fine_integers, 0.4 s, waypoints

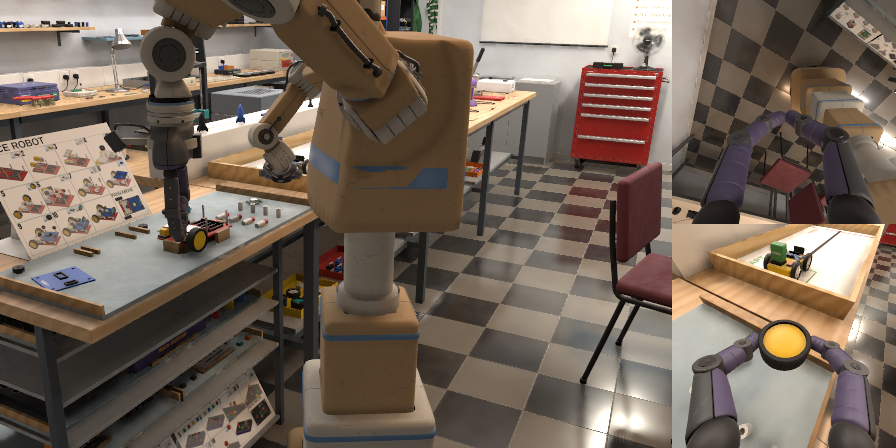R 183 -742 107, -1 -89 -46, -100 1 0, 52, tips 0 -34 145, 0 35 146. L 305 312 299, 0 0 -100, 0 -100 0, 0, tips 0 9 146, 0 -4 146. Base. Camera 149 1149 588, -7 -95 -32, -100 7 2
18315,-74201,10661,15404,-15606,9416,5207,0,-3402,14518,0,3465,14590,30521,31201,29895,-31395,-2,32,0,0,910,14565,0,-438,14598,0,0,0

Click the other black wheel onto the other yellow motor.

18308,-74299,11500,15343,-15558,9435,3711,0,303,13054,0,-1762,11998,30555,31190,29892,-31401,-2,29,58,0,672,14463,0,-120,14430,1,-11,-2
